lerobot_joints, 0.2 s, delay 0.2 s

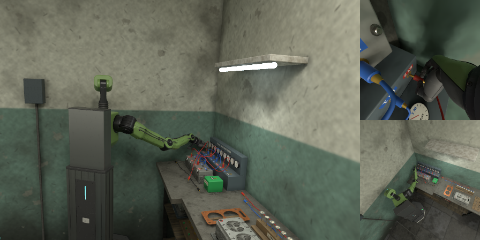R joints 45 39 45 -35 -56, 641 -678 939, 10 -92 -38, 96 19 -19, 0, tips 17 38 106, 19 61 108, 7 46 62, -10 44 55. Torso joints 666. Base. Camera -1380 -804 1513, 97 19 -16, 20 -98 5
{"j1.pos": 44.6, "j2.pos": 39.2, "j3.pos": 45.2, "j4.pos": -35.2, "j5.pos": -55.6, "grip.pos": 0, "thumb_x.pos": 17.4, "thumb_y.pos": 38.2, "thumb_z.pos": 106.1, "index_x.pos": 19.2, "index_y.pos": 60.6, "index_z.pos": 107.9, "middle_x.pos": 6.6, "middle_y.pos": 45.6, "middle_z.pos": 62.2, "ring_x.pos": -10.0, "ring_y.pos": 43.7, "ring_z.pos": 55.1, "t1.pos": 666.3, "forward.pos": 0.0, "left.pos": 0.0, "turn_left.pos": 0.0}

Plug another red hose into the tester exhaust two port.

{"j1.pos": 45.4, "j2.pos": 38.8, "j3.pos": 43.3, "j4.pos": -33.9, "j5.pos": -56.1, "grip.pos": 0, "thumb_x.pos": 19.9, "thumb_y.pos": 49.4, "thumb_z.pos": 99.9, "index_x.pos": 20.5, "index_y.pos": 48.7, "index_z.pos": 101.3, "middle_x.pos": 6.6, "middle_y.pos": 45.4, "middle_z.pos": 61.5, "ring_x.pos": -10.0, "ring_y.pos": 43.8, "ring_z.pos": 55.1, "t1.pos": 666.3, "forward.pos": 0.0, "left.pos": 0.0, "turn_left.pos": 0.0}
